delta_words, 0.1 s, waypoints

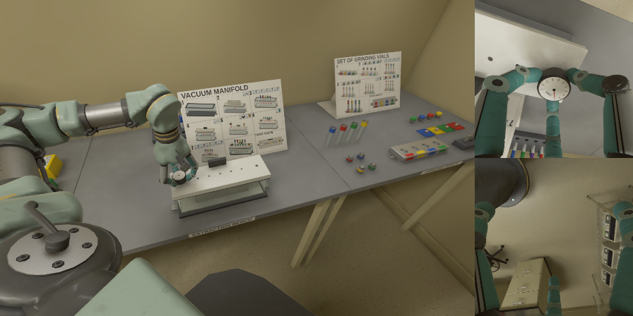R 529 171 -79, 0 100 0, 89 0 -45, 142, tips 0 -84 145, 73 42 146, -72 42 146. L -175 470 429, 0 100 0, -43 0 -90, 35, tips 0 25 146, 22 -12 146, -21 -14 146. Base. Head 35 42. Camera 612, 0 68 74, 100 0 0

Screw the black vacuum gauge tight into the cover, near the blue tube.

R away 1 tipaway 0t500500500i499500501m500499500 L right 0 tipaway 0 close 15t500474487i467517478m532521477 B500500500 E500500
